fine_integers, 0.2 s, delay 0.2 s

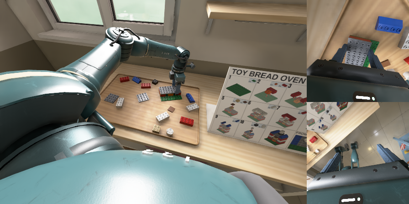R 393 -265 330, 0 0 -100, 0 -100 0, 110. L 579 285 44, 0 -1 -100, -68 -74 1, 63. Base. Head 40 48. Camera 86 50 496, 52 43 -74, 64 -77 0
39327,-26462,32999,-31401,3,-60,11000,57883,28497,4435,29213,-11380,27,6305,0,0,0,6966,8328

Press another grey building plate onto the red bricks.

39628,-26360,32931,-31411,3,1,11000,57816,28575,4228,29208,-11378,-17,7370,9,-3,-2,6965,8328
